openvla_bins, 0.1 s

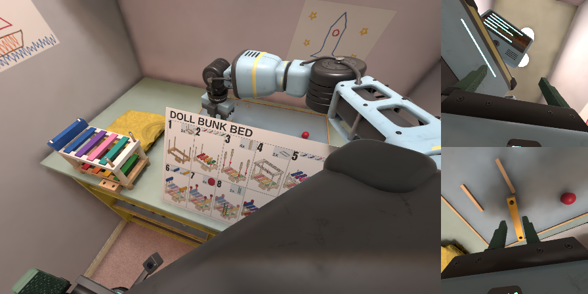R -9 -89 695, 0 64 76, 83 42 -36, 33. L -145 165 180, 17 -71 -69, -93 -35 12, 110. Base. Head -30 50. Camera 550, 0 -64 -77

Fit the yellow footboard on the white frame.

126 134 129 128 128 128 77 128 128 128 128 128 128 255 128 128 128 128 128
